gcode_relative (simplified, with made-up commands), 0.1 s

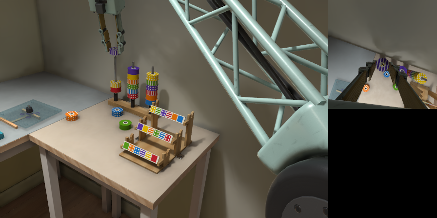R 941 -635 286, 6 -25 -97, -98 -22 0, 50. Base. Camera 100 252 596, 48 -76 -44, -83 -56 7

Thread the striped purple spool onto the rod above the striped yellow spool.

G91 G1 X-0.2 Y0.0 Z-4.8 A0.0 B0.0 C0.0 S45.7
